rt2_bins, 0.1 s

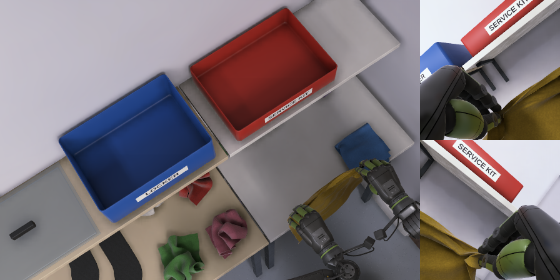R 463 -215 274, 75 -2 -67, 67 -1 75, 0, tips 14 39 125, 21 51 126, 4 52 127, -13 47 121, -27 49 109. L 464 -4 269, 74 0 -67, -67 -1 -74, 0, tips 15 -41 124, 22 -54 126, 3 -51 124, -13 -47 122, -28 -49 109. Base. Camera 156 321 1932, 36 -13 -92, -55 -83 -10

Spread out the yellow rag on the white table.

0 128 128 128 128 128 128 255 128 128 128 128 128 128 128 128 128 128 128 128 128 128 128 128 128 128 128 128 128 255 128 128 128 128 128 128 128 128 128 128 128 128 128 128 128 128 128 128
